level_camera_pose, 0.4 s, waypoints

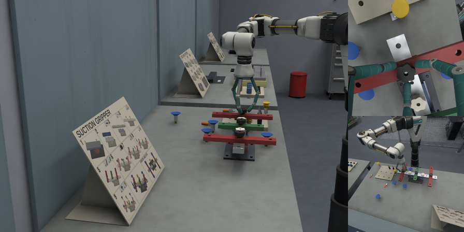R 296 465 1738, 1 100 2, 50 1 -87, 40, tips 0 -27 199, 24 11 200, -21 15 199. Base. Camera 603, 0 27 96, 100 0 0
R574616684501600502550501413040t500500500i500500500m500500500 B500500500

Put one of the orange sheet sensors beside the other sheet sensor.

R574611684501600502555501417044t500499500i501503500m497499500
